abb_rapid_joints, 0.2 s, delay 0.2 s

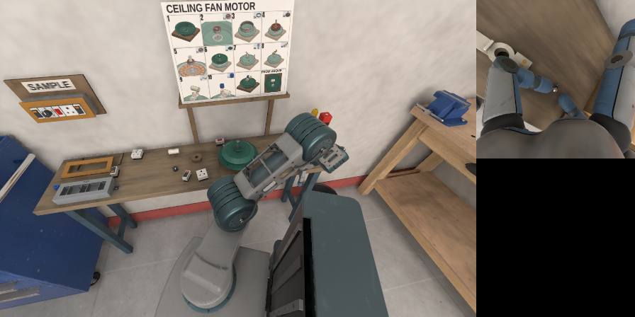R joints 101 40 47 98 -40 19 33, -191 -597 -2, 26 -57 -78, -91 -42 0, 21, tips 0 -20 128, 124 0 138, 0 20 128, -124 0 138. Torso joints 517. Base. Head -78 48. Camera -44 85 708, 14 -66 -74, -98 -21 0
MoveAbsJ [101.4,40.4,47.0,97.7,-40.0,19.4,32.7], vmax, fine, tool0;
g_MoveTo 20.7;
Set_thumb [0.0,-19.7,127.6];
Set_index [123.9,0.0,138.3];
Set_middle [0.0,20.0,128.0];
Set_ring [-123.9,0.0,138.3];
Set_torso [516.5];
Set_base [0.0,0.0,0.0];
Set_head [-77.9,47.6];

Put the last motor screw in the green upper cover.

MoveAbsJ [101.8,40.1,48.1,96.9,-40.7,19.6,32.3], vmax, fine, tool0;
g_MoveTo 21.3;
Set_thumb [0.0,-20.1,127.2];
Set_index [124.1,0.0,138.0];
Set_middle [0.0,20.3,128.1];
Set_ring [-123.9,0.0,138.5];
Set_base [-0.2,0.0,0.0];
Set_head [-77.8,47.6];
